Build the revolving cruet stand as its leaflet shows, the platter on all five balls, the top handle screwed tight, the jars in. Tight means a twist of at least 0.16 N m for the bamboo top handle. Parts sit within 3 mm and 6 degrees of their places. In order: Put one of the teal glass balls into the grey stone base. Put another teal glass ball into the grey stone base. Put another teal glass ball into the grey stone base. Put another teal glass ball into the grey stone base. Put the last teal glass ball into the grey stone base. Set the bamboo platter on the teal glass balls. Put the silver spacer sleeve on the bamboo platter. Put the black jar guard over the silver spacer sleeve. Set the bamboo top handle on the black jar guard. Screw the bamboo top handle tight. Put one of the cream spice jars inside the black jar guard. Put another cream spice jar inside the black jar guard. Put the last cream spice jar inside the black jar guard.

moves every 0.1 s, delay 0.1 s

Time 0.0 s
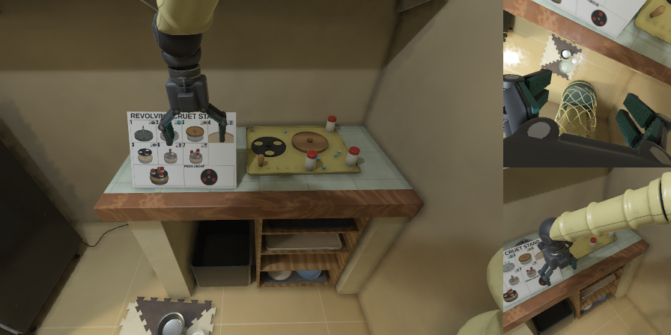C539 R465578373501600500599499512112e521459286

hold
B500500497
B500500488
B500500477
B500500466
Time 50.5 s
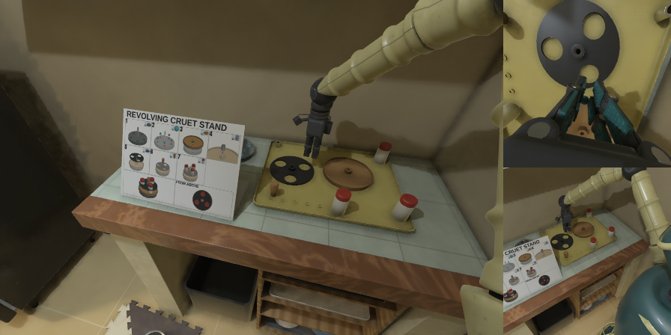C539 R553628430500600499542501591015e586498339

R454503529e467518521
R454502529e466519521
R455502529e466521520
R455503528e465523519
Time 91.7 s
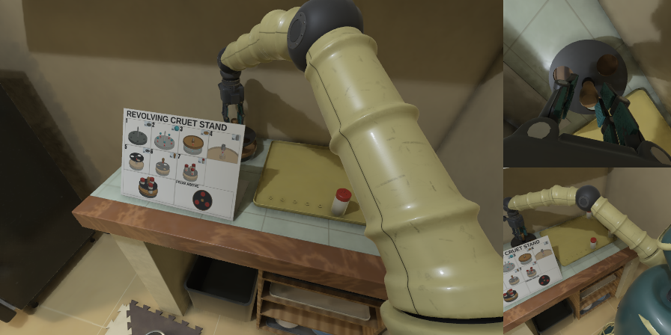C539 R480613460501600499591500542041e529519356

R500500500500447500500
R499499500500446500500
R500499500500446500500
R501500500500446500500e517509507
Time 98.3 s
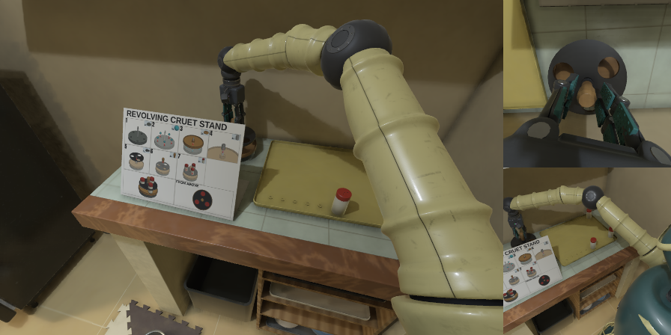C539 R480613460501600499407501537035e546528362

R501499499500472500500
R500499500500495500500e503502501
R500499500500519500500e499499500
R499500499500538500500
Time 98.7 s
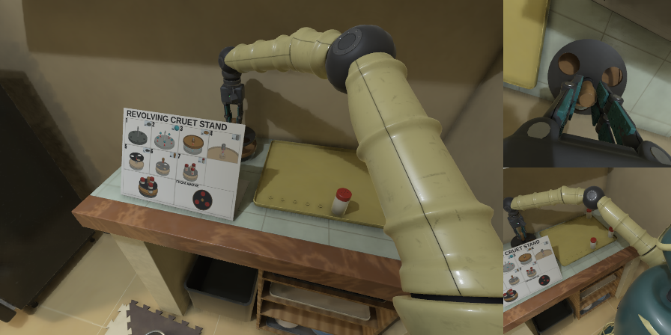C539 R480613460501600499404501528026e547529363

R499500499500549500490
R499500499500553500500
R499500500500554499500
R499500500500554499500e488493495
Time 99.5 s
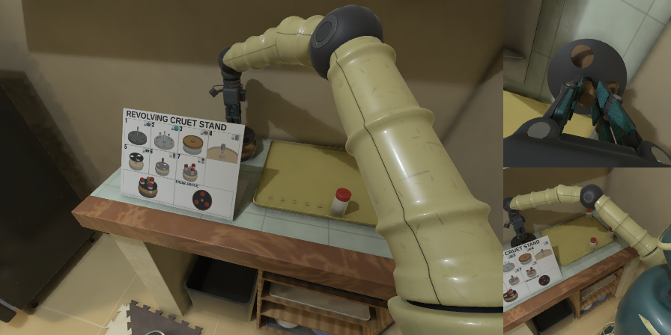C539 R480613460500600500523500597026e537522359

R499500499500554499500
R499500499499554499500
R499500499499554500500
R499500499500554500500
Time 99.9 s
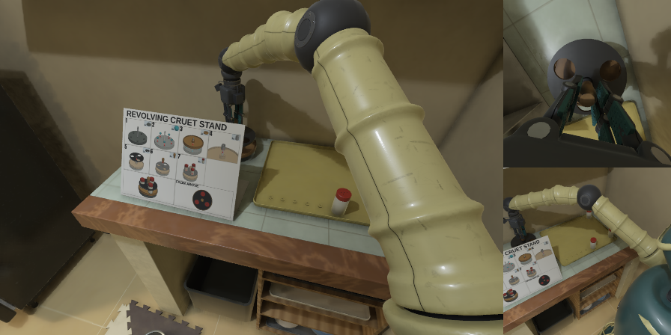C539 R481613460500600499592500539026e528518355

R499500499500554500500e484497495
R498500499500554500500
R499500499500554500500
R498500499499553500500
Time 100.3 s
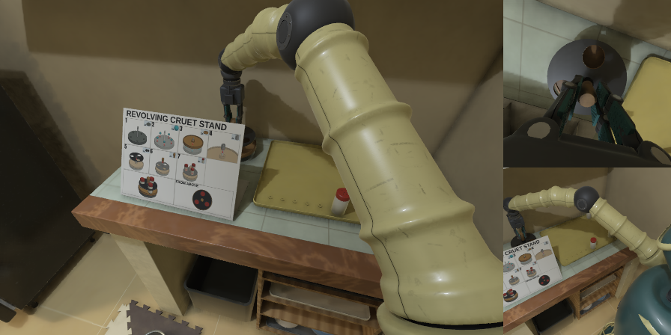C539 R480613460501600500595499468026e522517353

R498500499499554500500
R499500499500554500500
R499500499500552499500
R499500499500542499500
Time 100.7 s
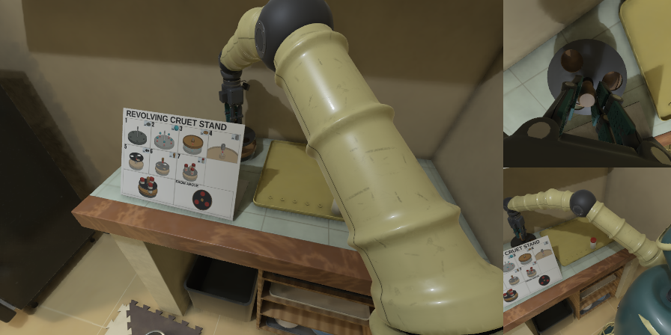C539 R481613460500600500540500408026e514517351

R499500499500531500500
R499500500500516500500
hold
hold
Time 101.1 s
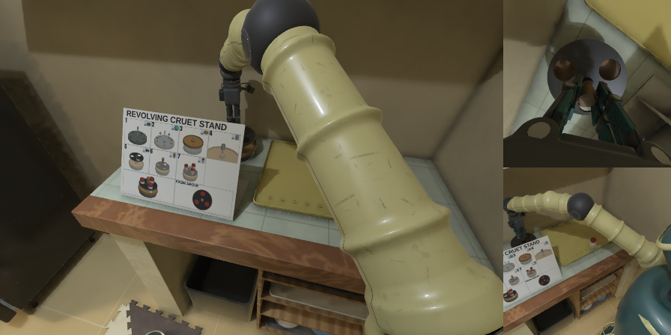C539 R481613460501600500502500400026e509517349

R499500500500488500515
R499500500500475500500e512499505
R499500500500461500500
R500500500500450500500
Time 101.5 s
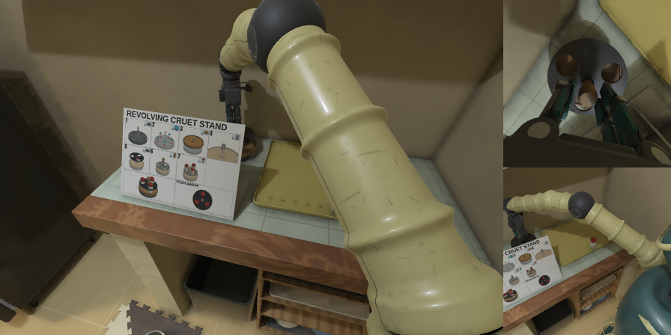C539 R480613460501600500528499404041e511517350

R501500499499447500500
R500500499499446500500
R500500500500446500500
R500499500500446501500
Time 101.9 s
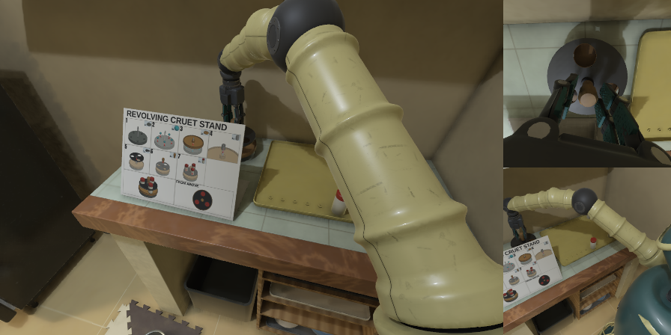C539 R480613460501600499590499456041e519517353

R500499500500447501500
R501499500500447500500
R500500500500446500500
R500500500500446500500e521506507
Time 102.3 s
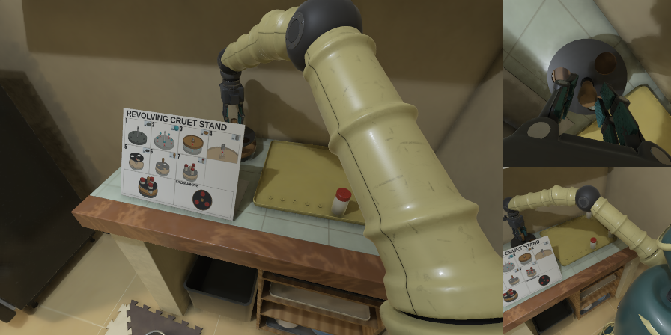C539 R480613460501600499593499536041e526518355

R500500500500446500500
R501500500500446500500
R500499500500446500500
R499499499499446501500
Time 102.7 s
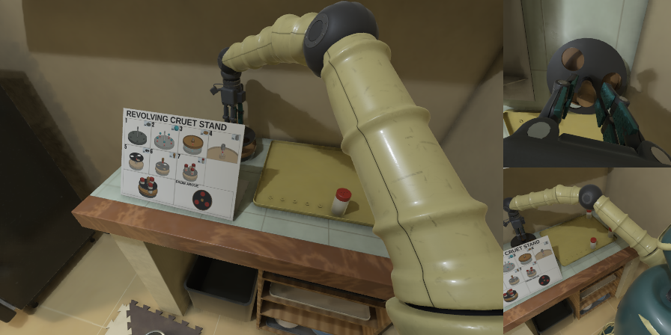C539 R480613460501600500536500593041e534521358

R500500500499446501500
R501501500500446500500
R500500500500446500500
R499499499500446500500e515511506
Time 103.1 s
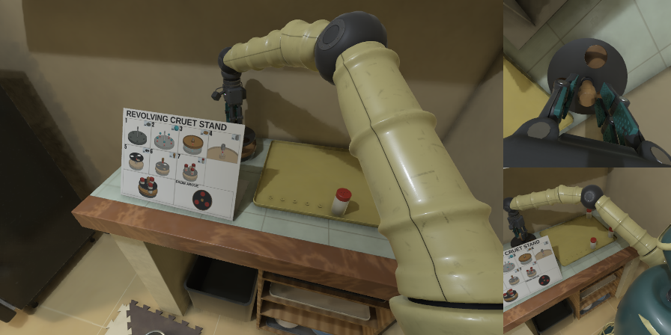C539 R481613460501600499455501589041e540524360

R500500500500446500500
R501500501500448501477
R500500500500457501500
R500500499500471500500
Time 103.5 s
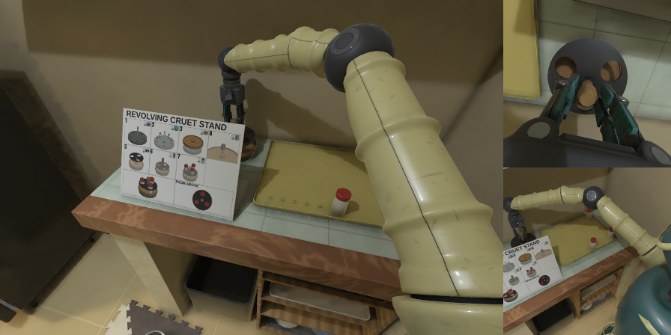C539 R480613460501600499405501530031e546529363

R500500499500496500500
R500500499500519500500
R499500499500537500500
R499500499500549500500e491492496
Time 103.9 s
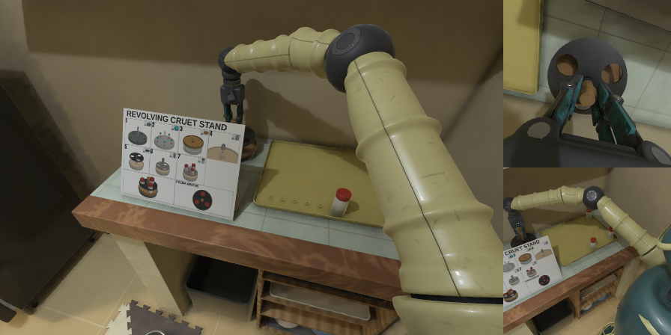C539 R480613460501600499406501535027e546529363

R499500499500554500500
R499500499500554500500
R499500499500554499500
R499500500500554499500e487493495
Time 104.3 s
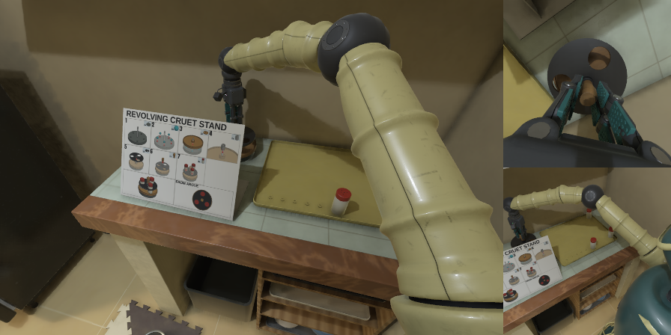C539 R481613460500600499471501596027e540524360

R498500500500554499500
R498500500500554500500
R498500500500554500500
R498500500500554500500
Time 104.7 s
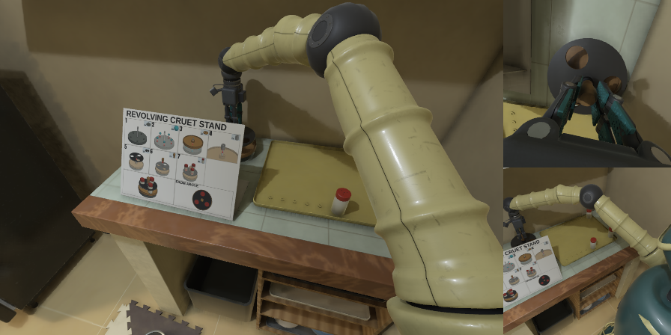C539 R481613460500600499542501591027e536521359

R498500501500554499500
R498500501500554499500
R498501501500554500500
R499501501501555500500e485496494
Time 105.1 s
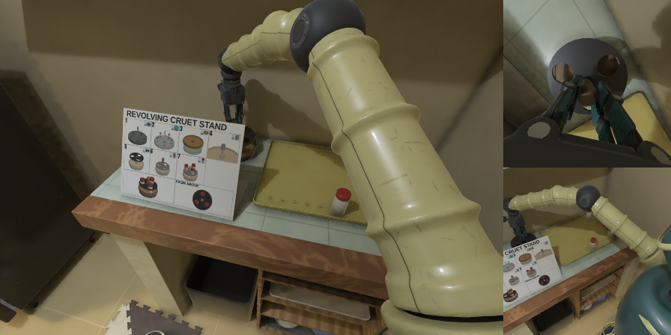C539 R481613460500600499598500519027e526518355

R499501501501554499500
R499501501500553499500
R499501501500554499500
R499501500500554499500
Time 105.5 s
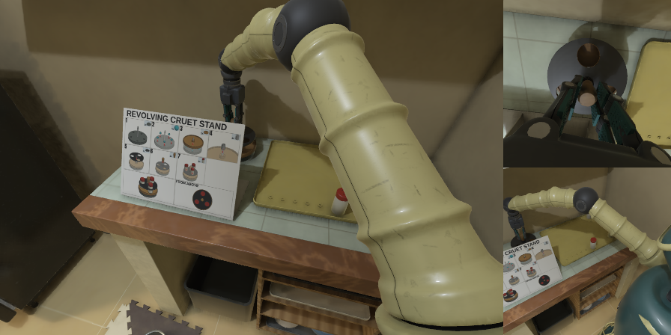C539 R480613460500600499586499449027e521517353

R499501500500554499500
R499501500500552499500
R500501500500542499500
R500501500500530499500
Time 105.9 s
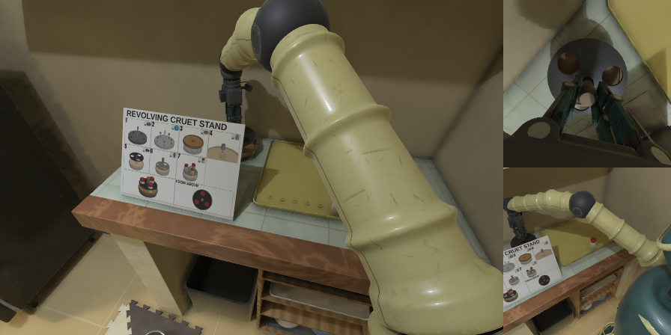C539 R480613460500600500517500401027e511517350

R500501500499516499500
hold
hold
R500501499500488500514
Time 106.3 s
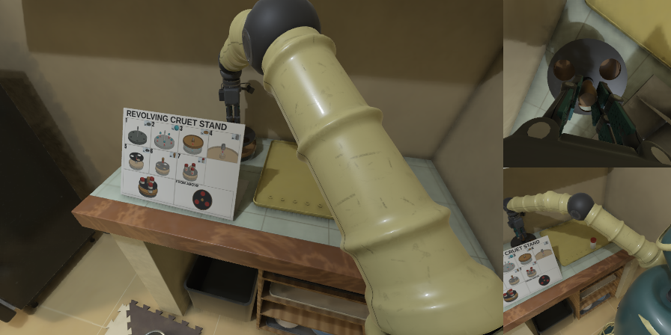C539 R480613460501600500503500400027e509517349

R500501499500475500500
R500501500499462500500
R500501500499451500500e520501508
R500501500500446500500
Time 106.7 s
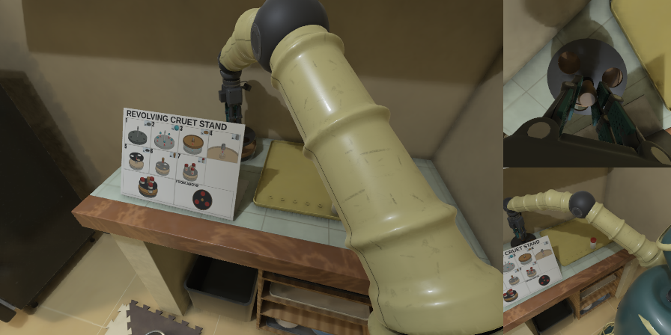C539 R480613460501600499554499416035e515517351

R500500500500445500500
R500499499500446500500
R500498500500446500500
R500499500500446500500
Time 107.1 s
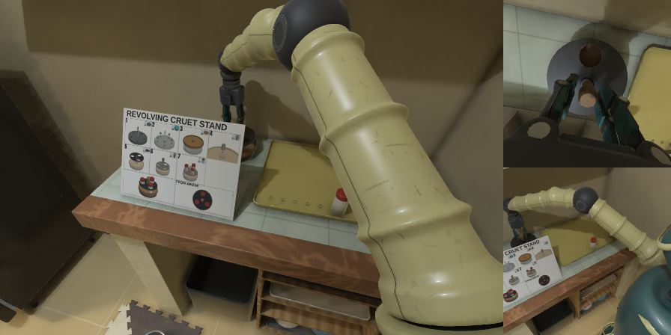C539 R480613460501600500599499485041e523517354

R500500500499447501500
R500500500499446500500
R501499500500446500500e520506507
R500500500500446501500
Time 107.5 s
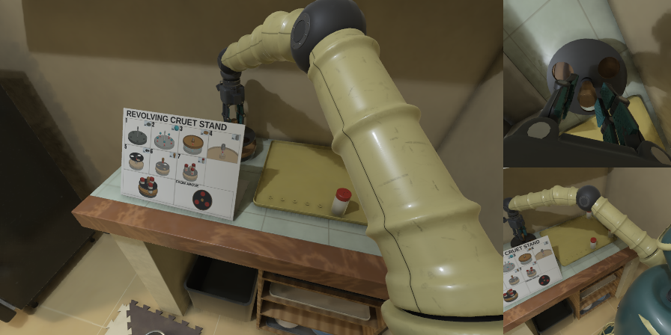C539 R480613460501600499584499555041e528519356

R500500500500446501500
R500500500500447500500
R499500499500447500500
R500500500500446500500
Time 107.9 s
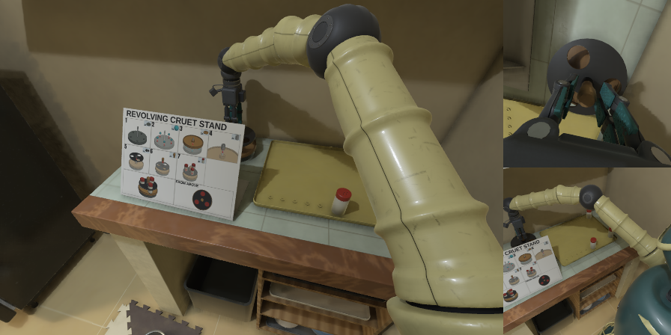C539 R480613460501600499516501599041e536522359

R501500500500446500500
R501499500500446500500e516510506
R500499500500446500500
R500500500500447501500
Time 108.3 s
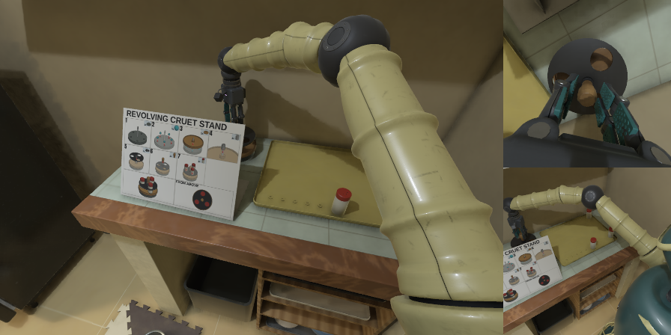C539 R480613460501600499437501578041e542526361

R499500500500449501477
R500500499500458500500
R500500499500471500500
R500500500500495500500
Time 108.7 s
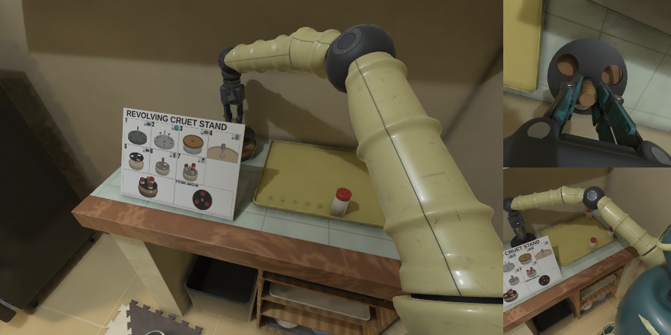C539 R480613460501600500401501515027e548529363

R500500499500519500500
R500500499500538500500e494495499
R500500499500549500500
R500500499500554500500
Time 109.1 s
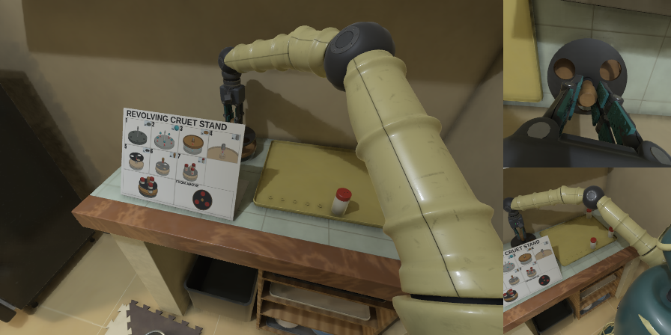C539 R480613460501600500415501552026e546528362

R499500500500554500500
R499500500500554499500
R499501500500554500500e488493496
R499501500500554500500
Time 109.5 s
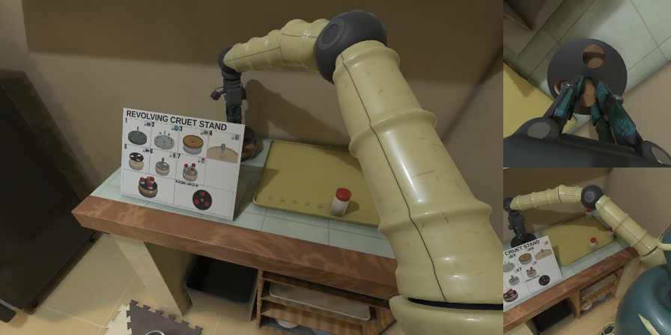C539 R481613460500600500492500600026e539523360

R499501500500553499500
R499501500500553499500
R499501500500554500500
R499501500500555500500
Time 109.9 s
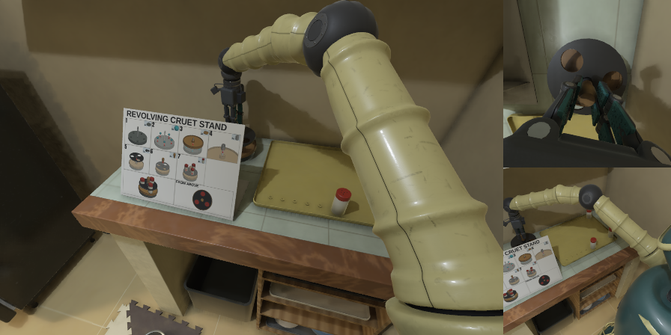C539 R481613460500600500568500573026e533520357

R499501500500554500500e484496496
R499501500500554500500
R499501500500554500500
R499501500499554500500
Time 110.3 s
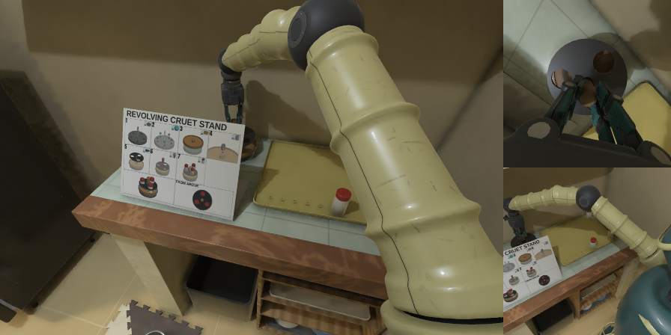C539 R480613460501600500600499499026e525517355

R499501500499554500500
R499501500500553499500
R499501500500554499500
R499501500500554499500
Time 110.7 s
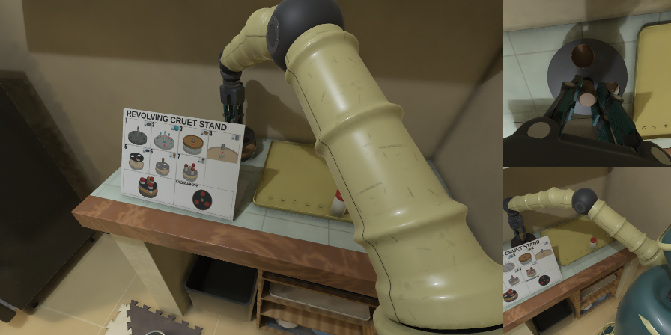C539 R480613460500600499573499432026e518517352

R499501500500552499500
R499501500500542499500e488502497
R499501500500530499500
R500501500500516500500
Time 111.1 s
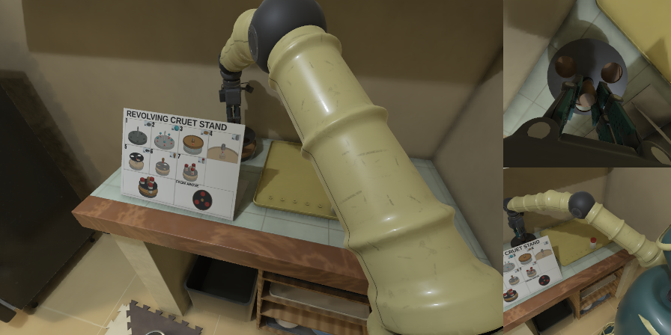C539 R480613460501600500512500401026e511517350

R499501499500505500500
hold
hold
R499501500499488500515
